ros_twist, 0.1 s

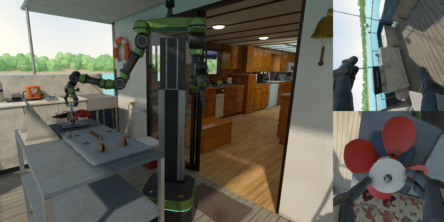R 279 -771 181, 1 1 -100, 20 98 1, 73, tips 0 -46 145, 12 44 147, -12 44 147. L 495 312 332, 91 20 -37, -36 -8 -93, 126, tips 0 75 145, 12 -74 147, -12 -74 147. Base. Camera 1697 360 456, -96 -22 -20, -23 97 0

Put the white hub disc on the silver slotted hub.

right_twist: {linear: {x: 0.000, y: 0.009, z: -0.046}, angular: {x: 0.00, y: 0.00, z: 0.00}}
right_gripper: {position: 0.058}
right_thumb: {thumb_x: 0.000, thumb_y: 0.000, thumb_z: 0.000}
right_index: {index_x: 0.000, index_y: 0.000, index_z: 0.000}
right_middle: {middle_x: 0.000, middle_y: 0.000, middle_z: 0.000}
left_twist: {linear: {x: 0.000, y: 0.000, z: 0.000}, angular: {x: 0.00, y: 0.00, z: 0.00}}
left_gripper: {position: 0.126}
left_thumb: {thumb_x: 0.000, thumb_y: 0.000, thumb_z: 0.000}
left_index: {index_x: 0.000, index_y: 0.000, index_z: 0.000}
left_middle: {middle_x: 0.000, middle_y: 0.000, middle_z: 0.000}
cmd_vel: {linear: {x: 0.000, y: 0.000}, angular: {z: 0.00}}
